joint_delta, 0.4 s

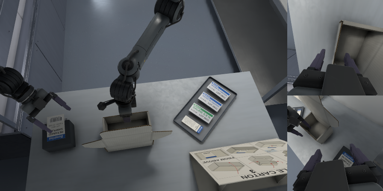R joints 11 34 -29 90 -54 -19 23, 459 -144 1063, 27 58 -77, 91 -41 0, 94. L joints -5 0 -26 84 14 -80 116, 362 95 955, 0 0 -100, 97 26 0, 64. Torso joints 754. Base. Camera 691 207 1792, -45 -5 -89, -12 99 0

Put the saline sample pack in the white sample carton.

R500500500500500500500500 L475630422638518419481500 B500500500
